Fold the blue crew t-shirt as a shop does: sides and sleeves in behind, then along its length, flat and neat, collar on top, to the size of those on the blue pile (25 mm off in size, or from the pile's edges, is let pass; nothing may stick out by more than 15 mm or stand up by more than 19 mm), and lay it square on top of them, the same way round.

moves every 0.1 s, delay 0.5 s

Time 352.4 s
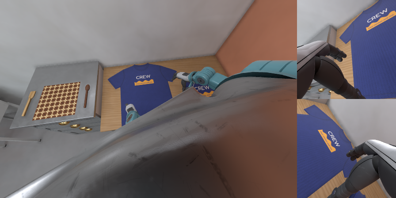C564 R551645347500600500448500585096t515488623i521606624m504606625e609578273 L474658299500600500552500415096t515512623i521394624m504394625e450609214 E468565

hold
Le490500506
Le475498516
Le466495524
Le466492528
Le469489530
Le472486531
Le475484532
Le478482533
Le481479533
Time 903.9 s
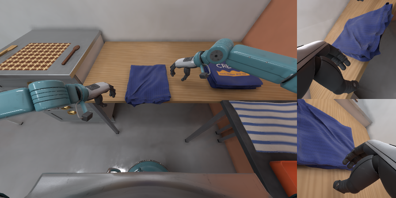C555 R540595355501599514420492559044t515517625i521576625m504576625e610544281 L452595316500599514455513412040t515480624i521425625m504426625e371552259 E500555

hold
hold
hold
hold
hold
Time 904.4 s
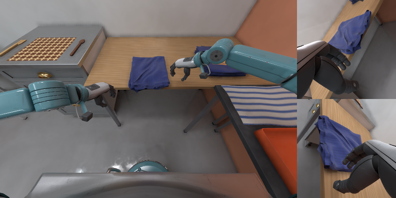C555 R540595355501599514420492559044t515517625i521576625m504576625e610544285 L452595316500599514455513412040t515480624i521425625m504426625e371552263 E500555

hold
R499501502500501500500 L502500505t500502500i500498500m500498500
R498501503499503500500 L504500509499499500500
R497501505499504500500 L504500512t500502500
R496501505499504500500 L504500513499499500500
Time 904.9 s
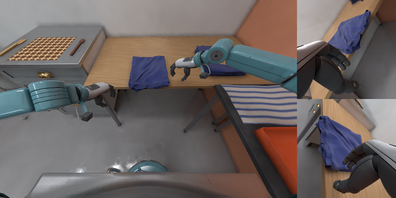C555 R540595355501599514420492559044t515517625i521576625m504576625e610544284 L452595316500599514455513412040t515480624i521425625m504426625e372552262 E500555

R496501505499504501500 L505500513499498500500
R496502506499504501500 L505501514499498500500
R496502507499504500500 L506501516498498500500
R495502506499505500500 L506500517
R495501507499506501500 L506500518499498500500
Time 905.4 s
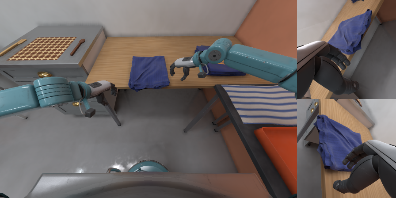C555 R539595357501599513423493563044t515517625i521576625m504576625e608544286 L453596320500599513456511411043t515482624i521423625m504424625e374553266 E500555

R496502507499506501500 L507501518498498500500
R495502507499505500500 L507501519498498500500
R495502508499506500500 L507501520498498500500
R494502508499506501500 L507501520498498499500
R494502508498507501500 L508500521498498499500
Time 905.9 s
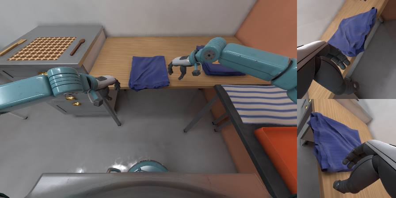C555 R537596360501599511428494569044t515517625i521576625m504576625e605545288 L456596328500600510458509409044t515482624i521423625m504424625e379555273 E500555

R494502508498507500500 L508500522499497500500
R494502509499507500500 L508501522499497500500e515498515
R494503509499507501500 L508501522498498500500
R494503509498507501500 L508501522498498500500
R494502509498506500500 L509501522498497500500
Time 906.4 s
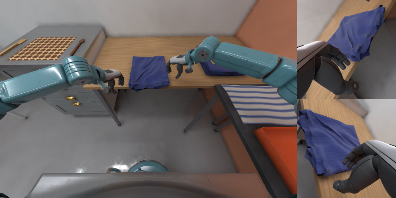C555 R534597364501600508436494577044t515517625i521576625m504576625e600546292 L460596338500600506462505408044t515482624i521423625m504424625e386556281 E500555

R494502509499507500500 L508501523498497500500
R494502508499507501500 L508502522499498500500
R494503508498507501500 L508503521500498500500
R495503509498506500500 L508504521500498500500
R494503508499506500500 L508504521
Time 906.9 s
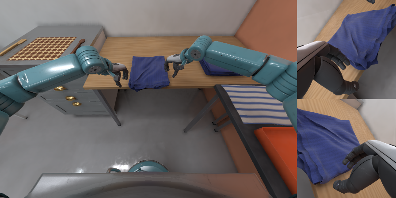C555 R531598368501600504447497585044t515517625i521576625m504576625e594546295 L465597350500600502466502406044t515482624i521423625m504424625e395556289 E500555

R495503508499506500500 L508505520500499500500
R495505507499506501500 L509505519501498500500
R496506507500505501500 L508505518
R496507506500505500500 L507505517501498500500
R496508505500504500500 L506505516
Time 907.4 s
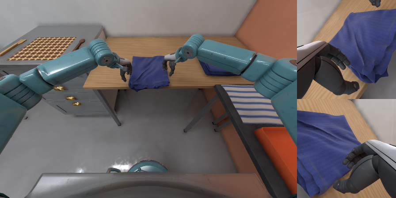C555 R528600373501600501457499590044t515517625i521576625m504576625e588547298 L469598361500600499470499405044t515482624i521423625m504424625e404556295 E500555

R497508505500504500500 L505506514500499500500
R497508505500503500500e492500503 L505508512
R497507505500503500500 L504509511e511499504
R497506504501503500500 L503510509
R497506503501503500500 L503509508
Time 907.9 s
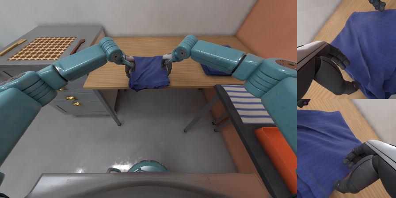C555 R525603376500600500467500594044t515517625i521576625m504576625e582548300 L473601371500600500473500404044t515482624i521423625m504424625e414557298 E500555

R498507503500502500500 L502510506
R499506504500502500500 L501510505
R499504502 L500507503
hold
hold
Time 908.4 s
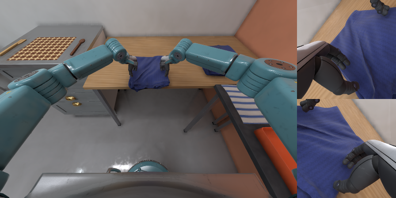C555 R524607379500600500472500596044t515517625i521576625m504576625e579549301 L476605377500600500473500404044t515482624i521423625m504424625e420557300 E500555

hold
hold
R500501500 L500501500
R500503500 L501502500
R500504500 L501504500
R500504500 L500504500
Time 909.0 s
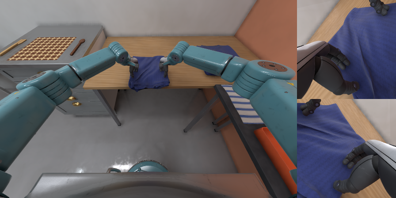C555 R523609380500600500474500597044t515517625i521576625m504576625e577550301 L476609379500600500473500404044t515482624i521423625m504424625e421558300 E500555

R500503500 L500504500
R500503500 L500503500
R500503500 L500503500
R500504500 L500504500
R500504500 L500504500
R500504500 L500504500
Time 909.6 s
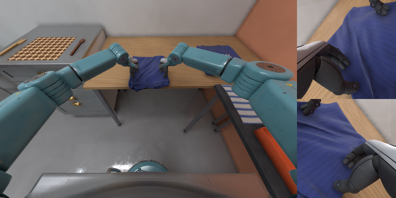C555 R523610380500600500474500597044t515517625i521576625m504576625e577551301 L476610379500600500473500404044t515482624i521423625m504424625e422559300 E500555

R500504500i500501500 L500504500
R500504500 L500504500
R500504500 L500504500
R500505500 L500505500
R500500500t500500499 L500500500i501500501
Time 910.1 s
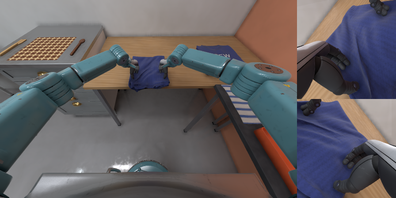C555 R523612380499600500474500597044t515517625i521576625m504576625e577552301 L476612379500600500473500404044t515482624i521423625m504424625e422560300 E500555

Lt501501501
R501501501
L500501501i500501500
hold
Rt499501501
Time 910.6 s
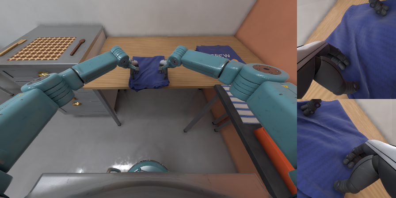C555 R523613380499600501474499597044t515517624i521576625m504576625e576552301 L476613379500600500473500404044t515482624i521423625m504424625e422560300 E500555

Lm501499501
Ri500501501
L499502500
R500502501 Lt501500499i500499500m500499500
Ri500501500
L500502500
Rt501500500
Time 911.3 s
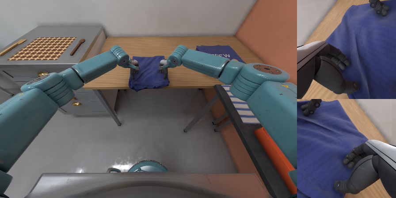C555 R523613380499600500474499597044t515517625i521576626m504576625e576552301 L476612379500600500473500404044t515483625i521424626m505424626e423560300 E500555

Lm499499500
Lt500500501
Ri500502500 L500502501
Li499500499
hold
Rt500501500
Rt500501499i500502500 Lt500500499
L499502500
Rm501500501
